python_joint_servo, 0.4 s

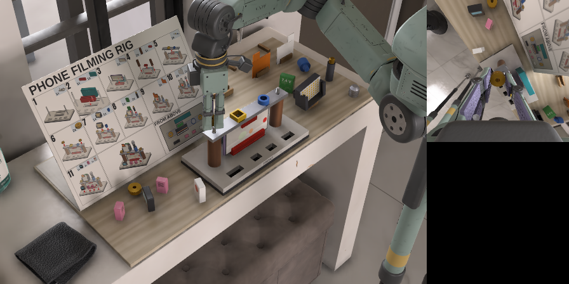R joints 14 107 -70 109 -67 102 -140, 529 301 191, 0 1 -100, 88 -48 0, 27. Torso joints 612. Base. Camera -235 953 1039, 56 -48 -68, -65 -76 0
arm.servo_j([0.241, 1.870, -1.223, 1.910, -1.168, 1.776, -2.451])
arm.gripper.move(0.027)
torso.move(0.612)
base.move(0.000, 0.000, 0.000)

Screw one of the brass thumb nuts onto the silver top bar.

arm.servo_j([0.287, 1.846, -1.232, 1.947, -1.186, 1.770, -2.470])
arm.gripper.move(0.019)
